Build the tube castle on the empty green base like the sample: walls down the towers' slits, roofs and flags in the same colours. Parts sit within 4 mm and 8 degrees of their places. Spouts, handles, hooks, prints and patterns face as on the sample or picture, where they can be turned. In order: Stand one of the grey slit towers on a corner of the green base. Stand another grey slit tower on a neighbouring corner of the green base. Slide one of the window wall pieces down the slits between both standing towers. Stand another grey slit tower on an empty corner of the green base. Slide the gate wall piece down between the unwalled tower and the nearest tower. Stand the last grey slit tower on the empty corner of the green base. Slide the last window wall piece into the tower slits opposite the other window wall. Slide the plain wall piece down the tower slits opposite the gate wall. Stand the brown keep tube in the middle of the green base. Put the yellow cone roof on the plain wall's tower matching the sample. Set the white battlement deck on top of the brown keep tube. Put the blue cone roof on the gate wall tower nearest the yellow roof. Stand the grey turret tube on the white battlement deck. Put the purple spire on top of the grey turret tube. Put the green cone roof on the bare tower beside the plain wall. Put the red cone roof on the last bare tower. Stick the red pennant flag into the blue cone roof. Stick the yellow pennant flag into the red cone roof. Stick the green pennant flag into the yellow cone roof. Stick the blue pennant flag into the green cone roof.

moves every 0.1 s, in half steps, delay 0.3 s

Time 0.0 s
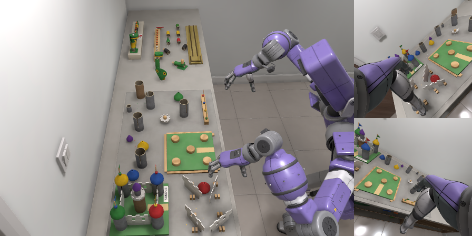C544 R564712516500600500402500520096t515488623i521606624m504606625r487607622e624689574 L541727414500600500598500480096t515512623i521394624m504394625r488393622e600721358

hold
R500494500e492506499 L500494500
R502478500e482510496 L500478500e489500511
R502460500e477504492 L500460500500500502500e482498520
R500452500e479492490 L500452500e480490522
R500452500e483486488 L500450500e484482523
R500460500e487484491 L500460500e488480519
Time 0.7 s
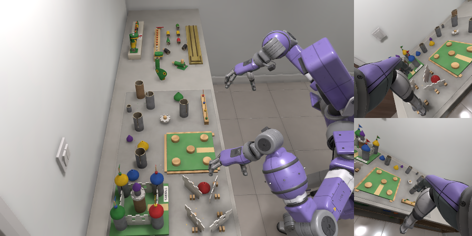C544 R565708516500600500402500520096t515488623i521606624m504606625r487607622e621690573 L541722414500600500598500480096t515512623i521394624m504394625r488393622e598721361

R498478500e490488495 L500478500500500498500e497486512
Re494500497 L498496500e497498510
R498502500
hold
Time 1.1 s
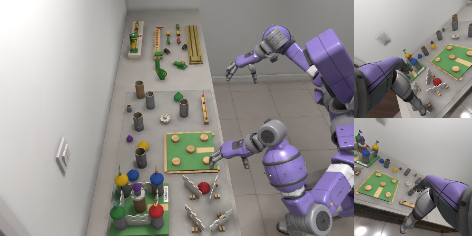C544 R565699516500600500402500520096t515488623i521606624m504606625r487607622e619687571 L541714414500600500598500480096t515512623i521394624m504394625r488393622e596717364

hold
hold
B502499502
B508495509
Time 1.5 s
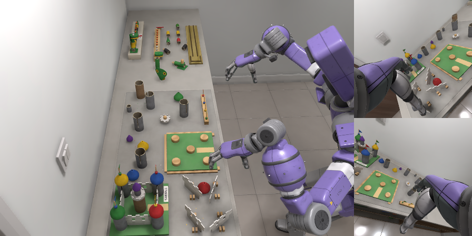C544 R564700516500600500402500520096t515488623i521606624m504606625r487607622e618687571 L540714414500600500598500480096t515512623i521394624m504394625r488393622e596718365

B517488519
B527482530
B537476540
B545472549
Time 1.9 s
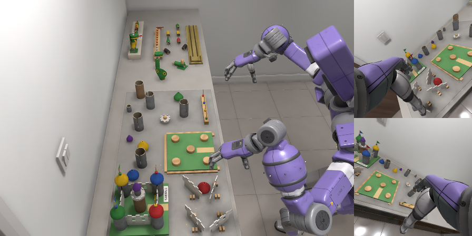C544 R561699515500600500402500518096t515488623i521606624m504606625r487607622e613687572 L540714413500600500598500482096t515512623i521394624m504394625r488393622e596718365

B549469554
B553467558
B554467559
B553467558
